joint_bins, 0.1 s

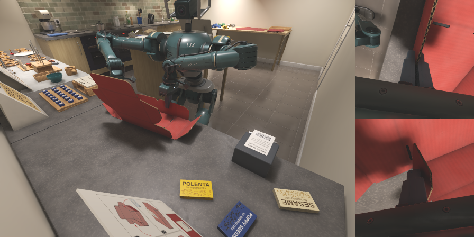R joints 106 41 -112 104 -87 56 -115, 509 -126 61, 26 26 -93, 3 96 27, 0. L joints 104 32 -104 117 96 -73 -8, 382 65 60, 4 -10 -99, 100 -1 4, 3. Torso joints 283. Base. Camera 979 461 480, -71 -40 -58, -49 87 -1

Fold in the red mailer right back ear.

127 113 128 117 129 135 130 0 128 128 128 128 128 128 128 3 128 128 128 128
